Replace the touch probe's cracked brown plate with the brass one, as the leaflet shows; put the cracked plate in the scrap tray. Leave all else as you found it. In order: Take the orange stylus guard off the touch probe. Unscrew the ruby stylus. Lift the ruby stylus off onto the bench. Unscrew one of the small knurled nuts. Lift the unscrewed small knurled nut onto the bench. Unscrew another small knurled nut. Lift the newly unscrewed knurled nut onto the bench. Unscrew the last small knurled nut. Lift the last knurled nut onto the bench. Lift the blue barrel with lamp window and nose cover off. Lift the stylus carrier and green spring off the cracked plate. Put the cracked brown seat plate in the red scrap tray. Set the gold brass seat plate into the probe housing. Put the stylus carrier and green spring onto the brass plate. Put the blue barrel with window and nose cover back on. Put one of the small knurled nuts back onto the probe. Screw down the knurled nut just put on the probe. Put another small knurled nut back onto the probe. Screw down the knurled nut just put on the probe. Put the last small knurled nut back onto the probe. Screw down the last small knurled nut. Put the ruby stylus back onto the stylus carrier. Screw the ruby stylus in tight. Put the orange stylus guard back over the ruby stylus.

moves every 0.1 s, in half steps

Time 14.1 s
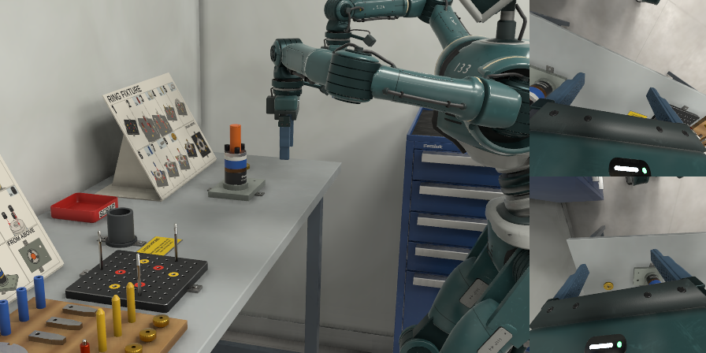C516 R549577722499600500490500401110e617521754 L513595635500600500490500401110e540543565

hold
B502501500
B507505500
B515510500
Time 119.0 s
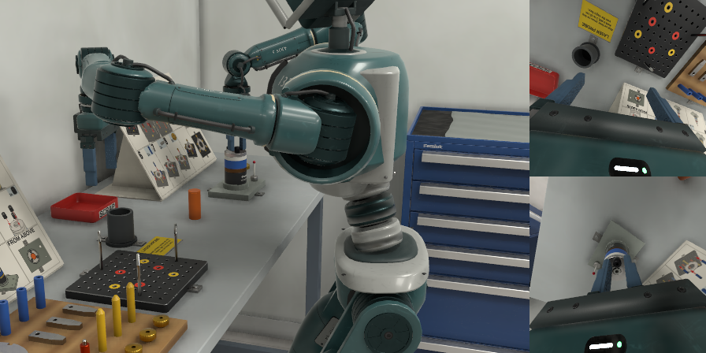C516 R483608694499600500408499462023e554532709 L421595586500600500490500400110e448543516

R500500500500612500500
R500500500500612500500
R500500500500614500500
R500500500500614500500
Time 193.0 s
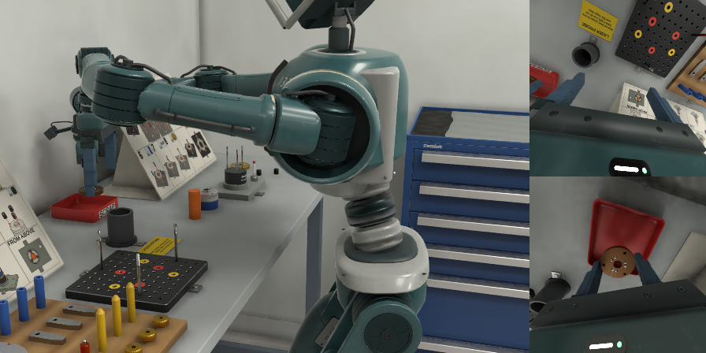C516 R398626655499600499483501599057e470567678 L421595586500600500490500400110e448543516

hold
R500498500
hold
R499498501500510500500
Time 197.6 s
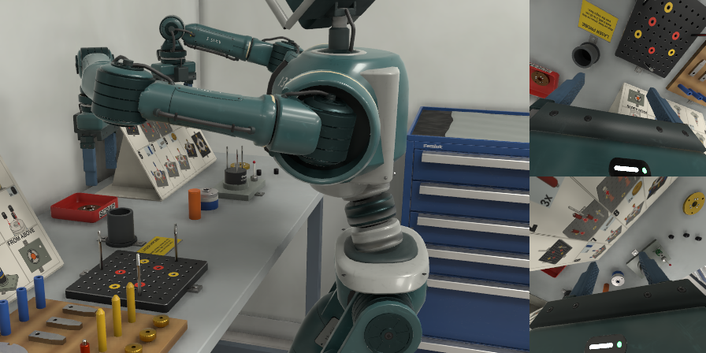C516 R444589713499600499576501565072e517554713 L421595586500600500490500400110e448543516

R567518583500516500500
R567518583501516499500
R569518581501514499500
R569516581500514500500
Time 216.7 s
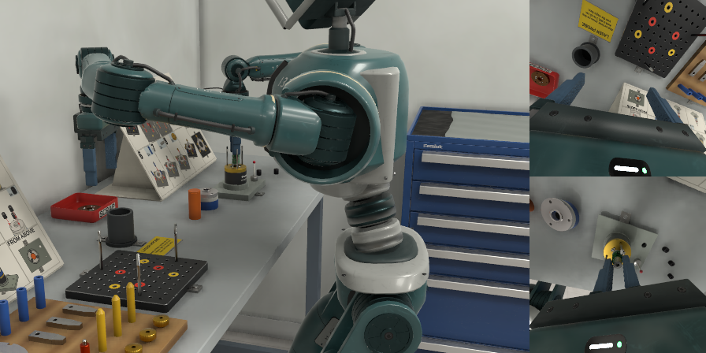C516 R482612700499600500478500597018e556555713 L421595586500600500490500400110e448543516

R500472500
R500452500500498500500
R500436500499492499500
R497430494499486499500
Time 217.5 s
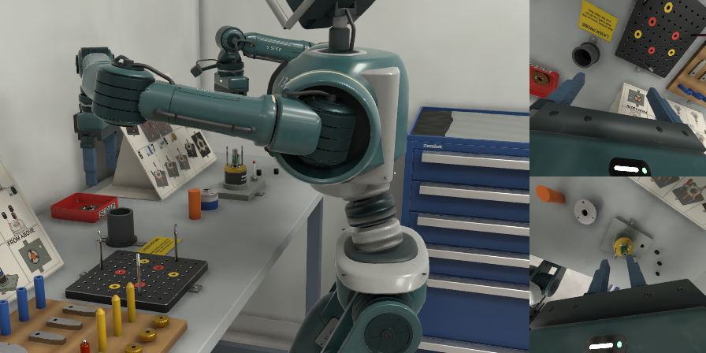C516 R478594693499600500458500591035e550555714 L421595586500600500490500400110e448543516

R460550428500476500540
R457562422500478500500
R457566422500476500500
R461572429500476500500
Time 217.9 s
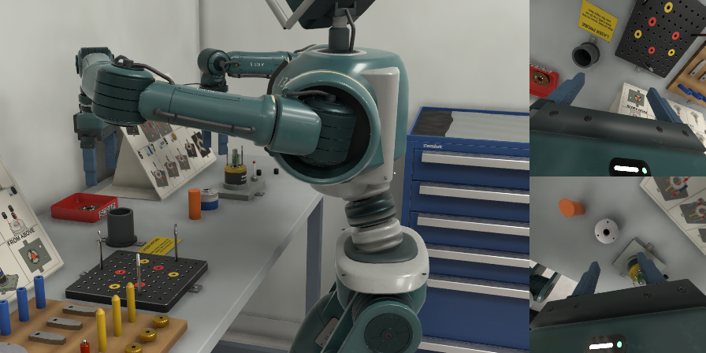C516 R469608677499600500443500582070e536558715 L421595586500600500490500400110e448543516

R467580440499476501500
R476578459499476501500
R489566477500476500500e476512498
R496544493500482500500e492502500
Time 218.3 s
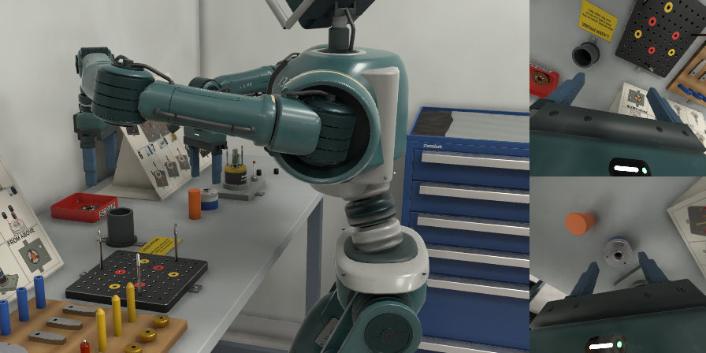C516 R465623669500600500430500571070e525563715 L421595586500600500490500400110e448543516

R499520499
hold
hold
hold
R501518501
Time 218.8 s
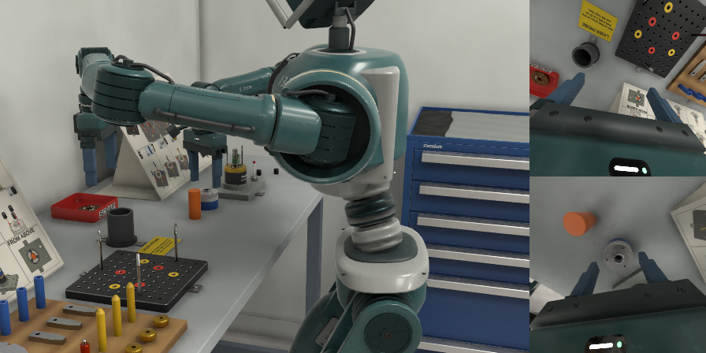C516 R465624669499600500429500570070e525563715 L421595586500600500490500400110e448543516

R501538501
R501552501
R501552501
R501544501
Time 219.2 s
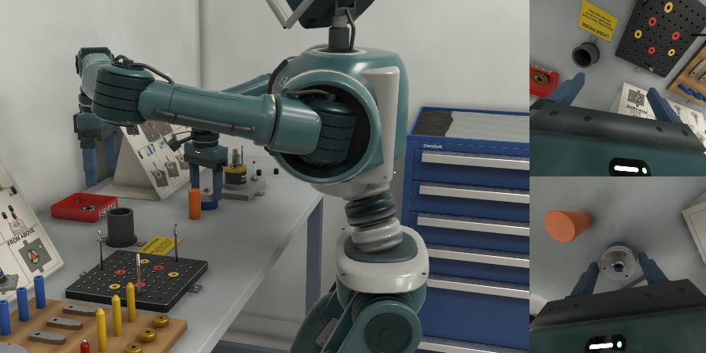C516 R465634670500600500429500570070e524565714 L421595586500600500490500400110e448543516

R501532501
R501518501
R500506500
hold
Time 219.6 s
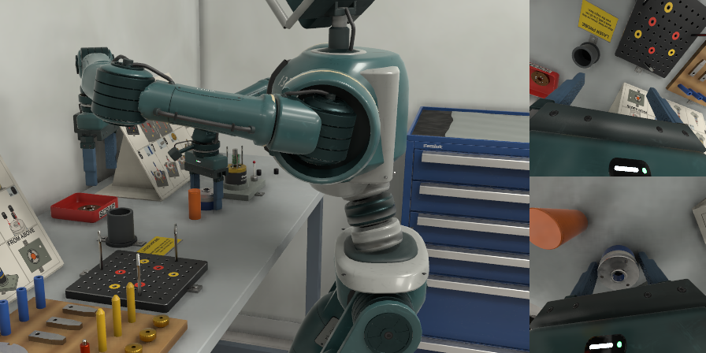C516 R466638670499600500429500570070e524566714 L421595586500600500490500400110e448543516

R500500500500500500460
R500500500500500500460
R500500500500500500460
R500500500500500500460
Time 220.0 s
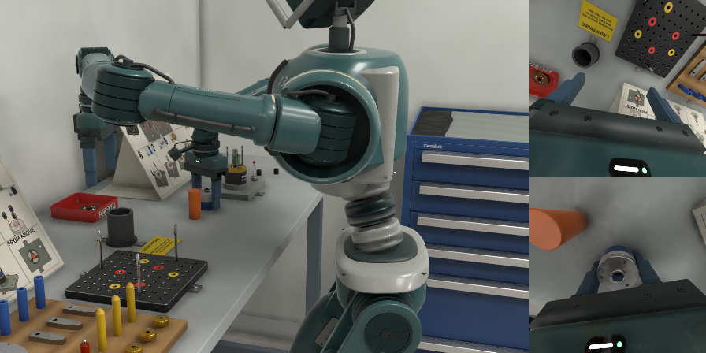C516 R466638670499600500429500570057e524566714 L421595586500600500490500400110e448543516

R500500500500500500490
R500500500500500500490
R500500500501500501490
hold
hold
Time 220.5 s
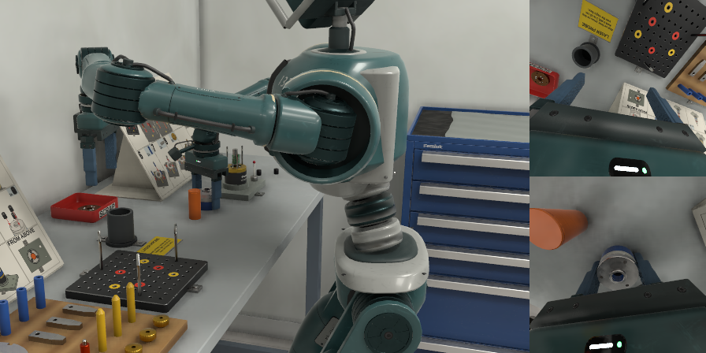C516 R466638670499600500429499570057e524566714 L421595586500600500490500400110e448543516

hold
hold
R500480500
R500458503500502500500
R506432511499508501500
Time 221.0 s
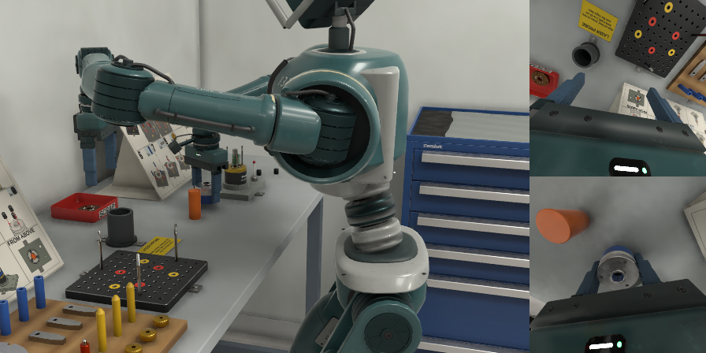C516 R466633670499600500430499571057e524565714 L421595586500600500490500400110e448543516

R511412523500514500500
R519406537500516500500
R528408548499516499500
R532414558499518499500
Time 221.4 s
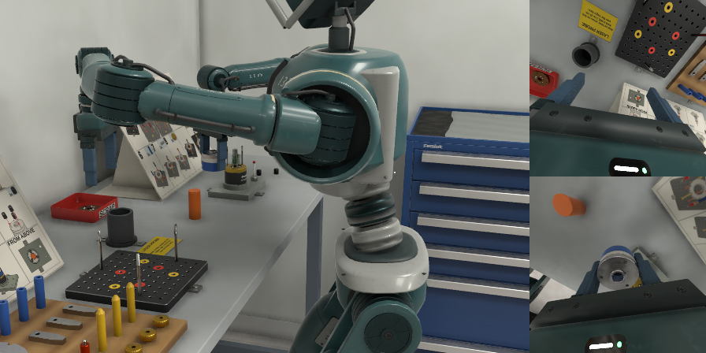C516 R470613679498600499438500579057e535559715 L421595586500600500490500400110e448543516

R535414561501518499500
R533416562501516499500
R532418561501516499500
R532426558500518500500
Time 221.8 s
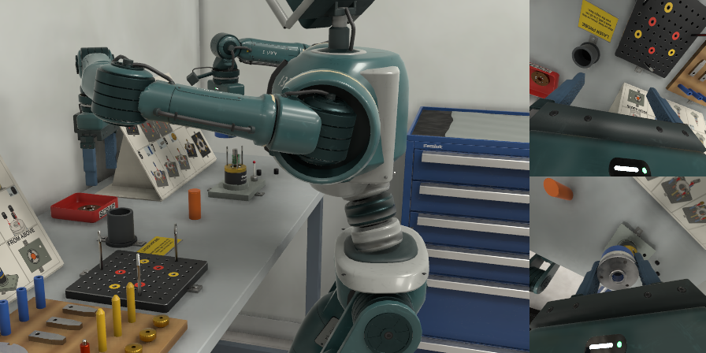C516 R478596691499600500449500586057e547555715 L421595586500600500490500400110e448543516

R529442553500518500500e533502496
R524476541501516499500
R515512530501516499500
R508548517500516500500
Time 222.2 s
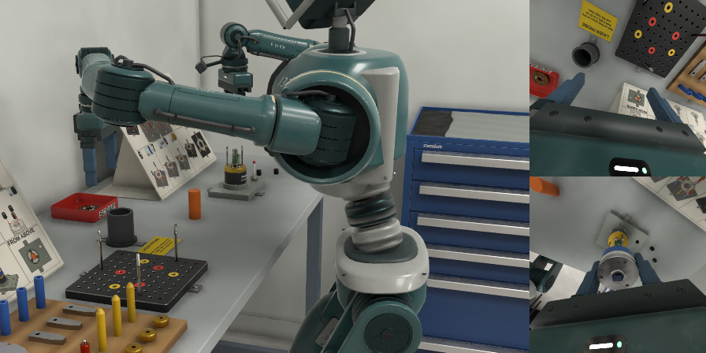C516 R482593700499600500460500592057e554555713 L421595586500600500490500400110e448543516

R503570506500516500500
R500566500500512500500
R499548499500508500500
R501526499
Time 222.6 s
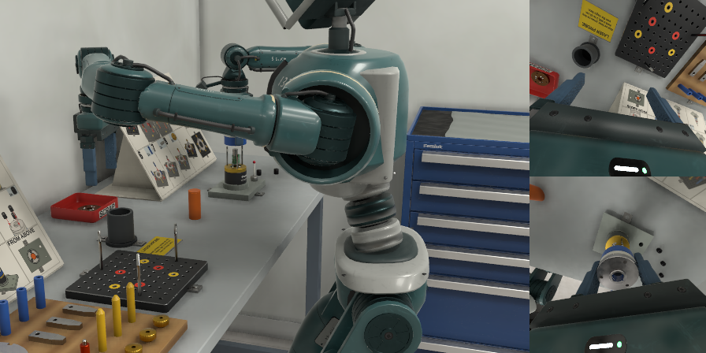C516 R482606700499600500467500594057e556554713 L421595586500600500490500400110e448543516

hold
R500498500
hold
hold
hold
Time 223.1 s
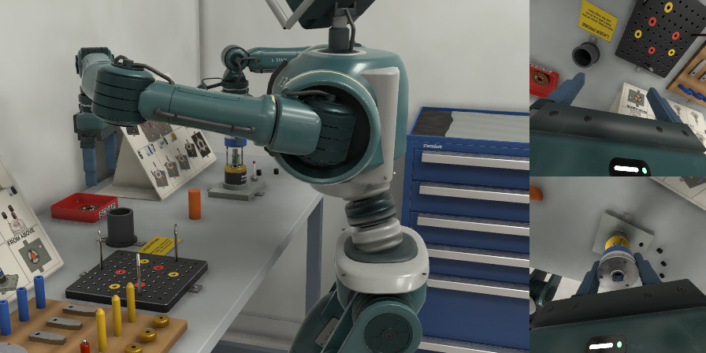C516 R482606700499600500467500594057e556554713 L421595586500600500490500400110e448543516

R499500499
R499500499500502500500
R499504499
R500508500
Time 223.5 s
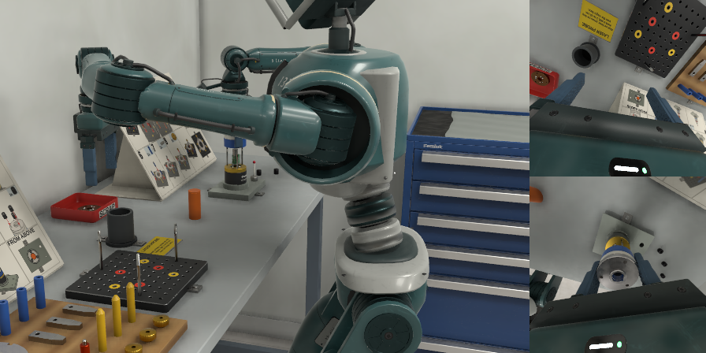C516 R482607699499600500468500595057e556554713 L421595586500600500490500400110e448543516

R500510500
R500510500
R500510500
R500512500
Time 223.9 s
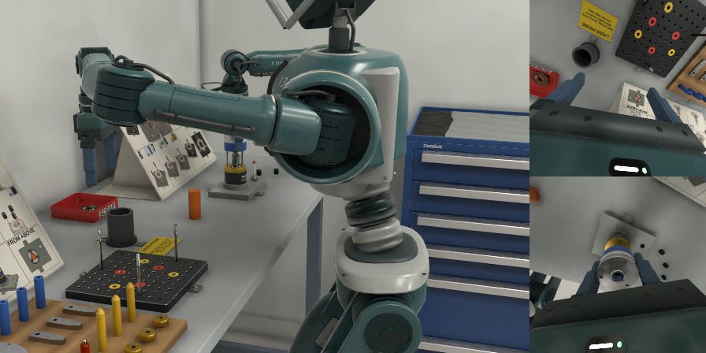C516 R482609700499600500468500595057e556554713 L421595586500600500490500400110e448543516

R500510500
R500510500
R500510500
R500512500
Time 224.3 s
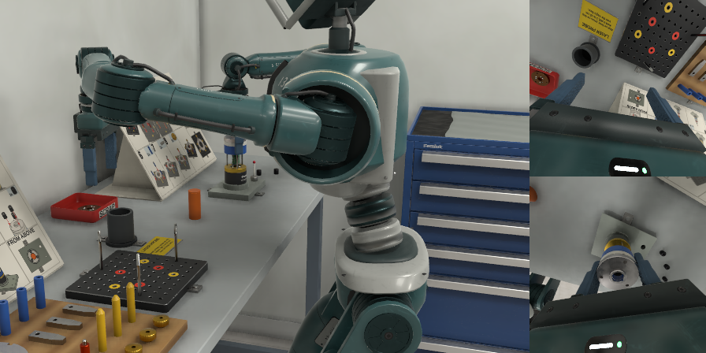C516 R482611700499600500468500595057e556554713 L421595586500600500490500400110e448543516

R500514500
R500500500
hold
hold
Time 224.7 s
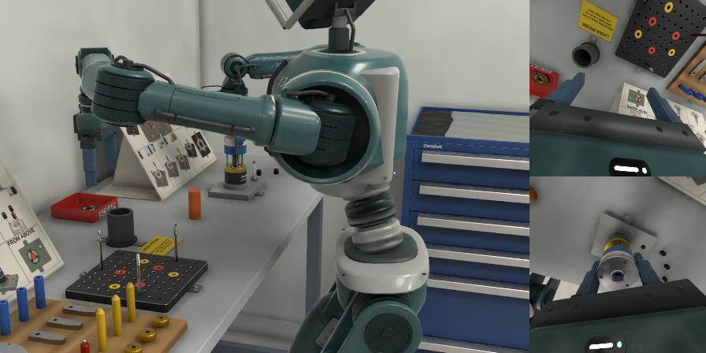C516 R482611700499600500468500595057e556554713 L421596586500600500490500400110e448543516

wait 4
R500498500
R500500500
R500504500
R501508499
R501514499
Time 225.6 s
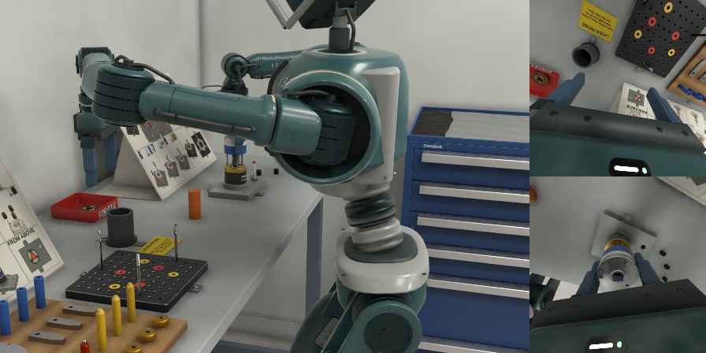C516 R482611700499600500468500595057e556554713 L421595586500600500490500400110e448543516

R501518499
R500500500
hold
hold
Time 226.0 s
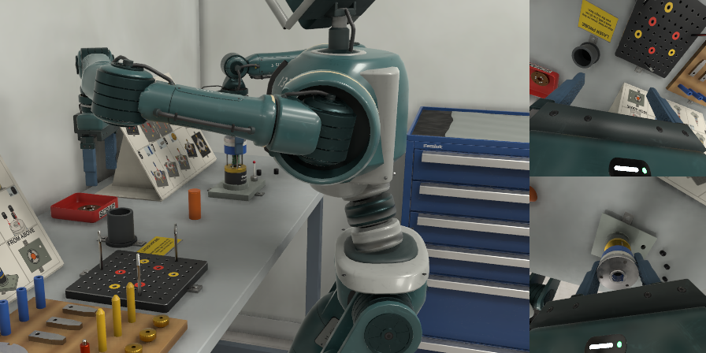C516 R482611700499600500468500595057e556554713 L421596586500600500490500400110e448543516

hold
hold
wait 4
R500502500
R500508500
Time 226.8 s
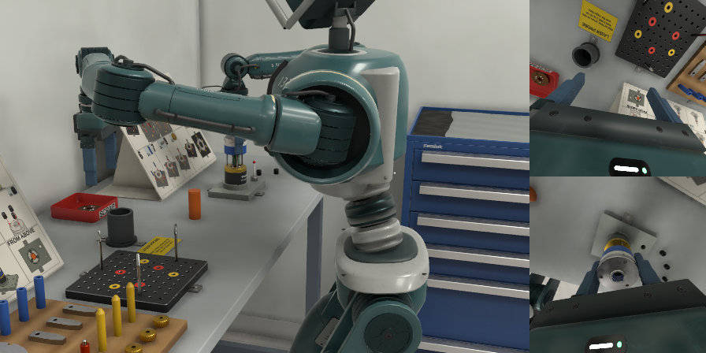C516 R482611700499600500468500595057e556554713 L421595586500600500490500400110e448543516

R501512499
R501512499
R500510500
R500510500
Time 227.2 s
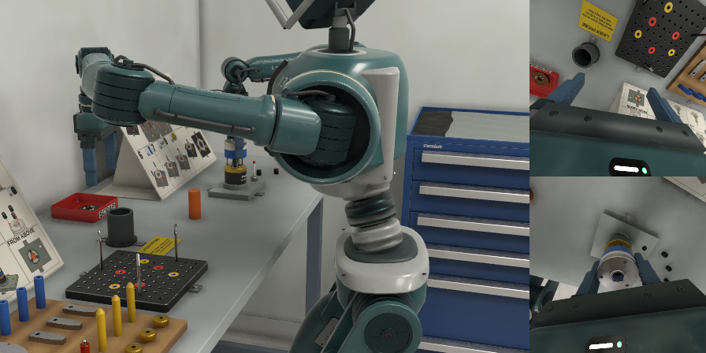C516 R482614699499600500468500595057e556554713 L421595586500600500490500400110e448543516

R500510500
R500510500
R499510499
R500512500
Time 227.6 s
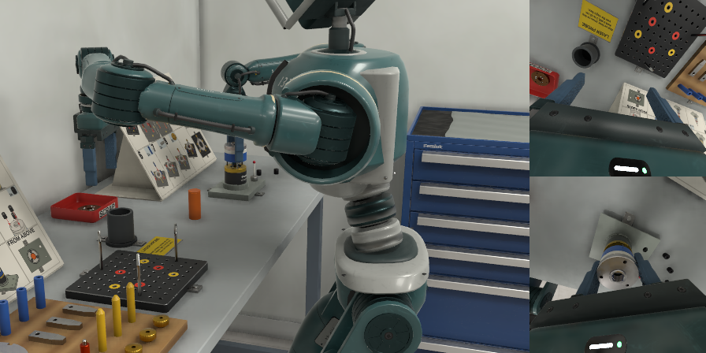C516 R482616699499600500468500595057e556554713 L421595586500600500490500400110e448543516

R500512500
R500512500
R500510500
R500510500
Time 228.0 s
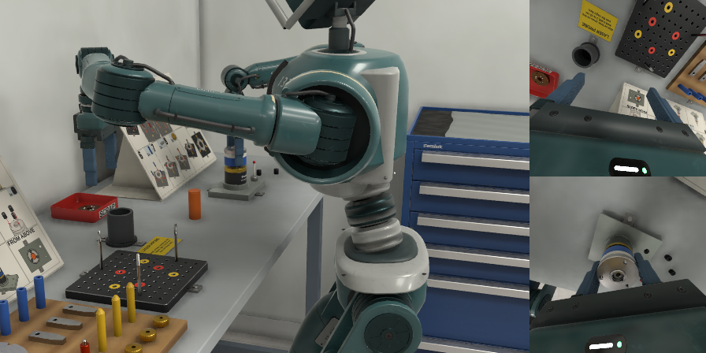C516 R482619700499600500468500595057e555554713 L421595586500600500490500400110e448543516

R500510500
R499508499
hold
hold
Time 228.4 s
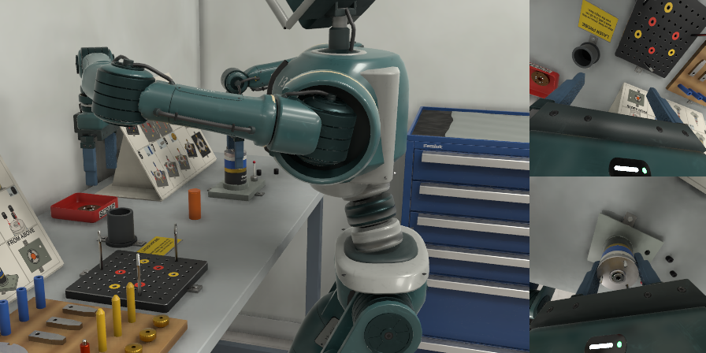C516 R482620700499600500468500595057e555554713 L421595586500600500490500400110e448543516

R500502500500498500513
hold
R500502500500500500500
hold
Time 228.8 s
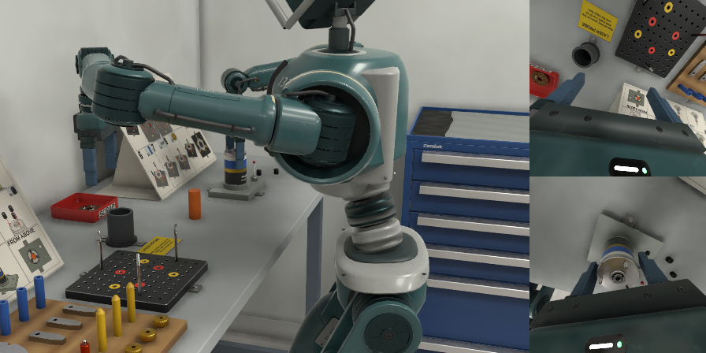C516 R482621700499600500468500595070e555554713 L421595586500600500490500400110e448543516

R500492500
R500476500
R500458500
R500448500
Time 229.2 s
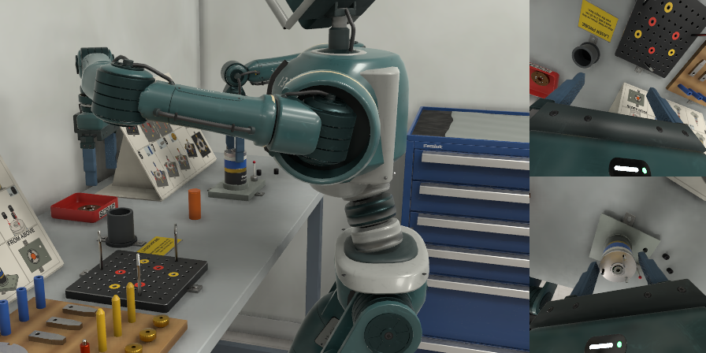C516 R482614699499600500467500595070e556554713 L421595586500600500490500400110e448543516

R501444501
R501444501
R501448510500494500500
R503454525500486500500
